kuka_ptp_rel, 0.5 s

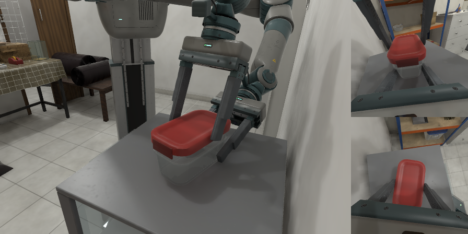R joints 88 -7 -97 41 -105 90 -68, 787 -6 95, 16 -30 -94, -89 -46 0, 97. L joints 81 30 -119 77 38 16 45, 768 33 22, 42 -81 -40, -89 -46 0, 77. Torso joints 762. Camera 1148 -171 298, -85 30 -43, 32 95 1

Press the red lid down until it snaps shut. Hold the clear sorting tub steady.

R: PTP_REL {A1 -0.69, A2 6.32, A3 1.20, A4 10.89, A5 -1.12, A6 -4.69, A7 5.51}
R: GRIP(91.0)
L: PTP_REL {A1 -0.02, A2 0.07, A3 -0.01, A4 -0.02, A5 -0.01, A6 0.11, A7 0.00}
L: GRIP(69.5)
